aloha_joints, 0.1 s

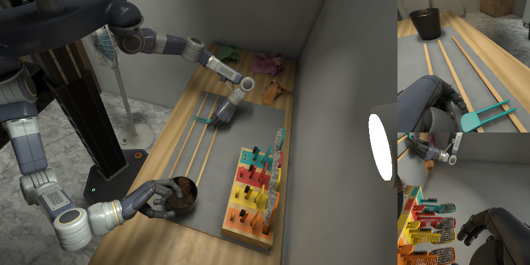R joints 28 47 -29 73 94 -74 -116, 625 -95 252, 72 51 -47, -37 86 35, 34, tips 15 22 124, 23 71 125, 6 71 125, -10 41 66, -21 39 60. L joints 66 66 -89 50 112 -98 -76, 395 369 37, -46 -19 -87, -34 94 -2, 23, tips 15 -21 124, 15 -73 125, 7 -43 74, -10 -40 66, -22 -39 60. Torso joints 582. Base. Camera 815 -242 850, -40 49 -78, 75 66 4
[1.154, 1.145, -1.551, 0.878, 1.948, -1.713, -1.324, 0.24, 0.015, -0.021, 0.124, 0.015, -0.073, 0.125, 0.007, -0.043, 0.074, -0.010, -0.040, 0.066, -0.022, -0.039, 0.060, 0.490, 0.820, -0.499, 1.268, 1.637, -1.285, -2.032, 0.36, 0.015, 0.022, 0.124, 0.023, 0.071, 0.125, 0.006, 0.071, 0.125, -0.010, 0.041, 0.066, -0.021, 0.039, 0.060, 0.582, 0.000, 0.000, 0.000]

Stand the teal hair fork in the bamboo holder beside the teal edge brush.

[1.149, 1.133, -1.552, 0.861, 1.939, -1.707, -1.339, 0.24, 0.015, -0.021, 0.124, 0.015, -0.073, 0.125, 0.006, -0.043, 0.074, -0.010, -0.040, 0.066, -0.021, -0.039, 0.060, 0.490, 0.820, -0.499, 1.268, 1.637, -1.286, -2.032, 0.36, 0.015, 0.022, 0.124, 0.023, 0.071, 0.125, 0.006, 0.071, 0.125, -0.010, 0.041, 0.065, -0.021, 0.039, 0.060, 0.582, 0.000, 0.000, 0.000]
